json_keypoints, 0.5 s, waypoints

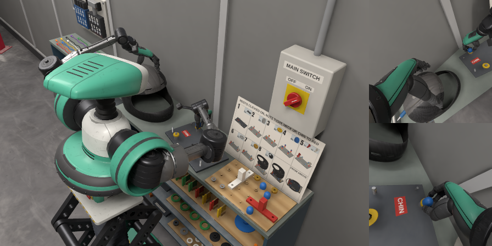R 591 127 55, 1 0 -100, 79 61 1, 10, tips 24 32 123, 23 66 126, 5 47 119, -10 43 56, -22 42 51. L 463 377 312, -1 1 -100, -99 16 1, 96, tips 15 12 123, 21 -106 124, 4 -106 125, -13 -107 122, -28 -104 102. Base. Camera -300 -809 1095, 50 60 -62, 76 -65 0
{"right": {"points": [590.1, 126.2, 175.2, 579.6, 117.5, 55.1, 603.0, 135.6, 55.4], "thumb": [23.6, 32.2, 123.0], "index": [22.8, 66.4, 126.0], "middle": [4.6, 47.2, 118.6], "ring": [-10.2, 42.6, 55.9], "little": [-21.9, 41.8, 50.9]}, "left": {"points": [463.7, 376.2, 431.8, 405.7, 386.5, 312.3, 520.1, 367.7, 311.4], "thumb": [15.1, 12.0, 123.1], "index": [21.1, -105.7, 124.2], "middle": [4.0, -106.2, 125.3], "ring": [-12.5, -106.9, 121.6], "little": [-28.1, -104.4, 102.2]}, "base": [0.0, 0.0, 0.000]}

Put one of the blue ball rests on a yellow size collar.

{"right": {"points": [589.1, 132.2, 180.5, 581.7, 125.8, 60.5, 597.4, 138.2, 60.6], "thumb": [21.2, 67.2, 105.8], "index": [20.5, 41.8, 117.2], "middle": [4.8, 44.2, 116.6], "ring": [-10.3, 42.7, 55.5], "little": [-21.5, 41.8, 51.0]}, "left": {"points": [465.1, 378.1, 430.9, 407.0, 388.2, 311.4, 521.4, 369.4, 310.4]}, "base": [-0.1, 0.1, 0.000]}
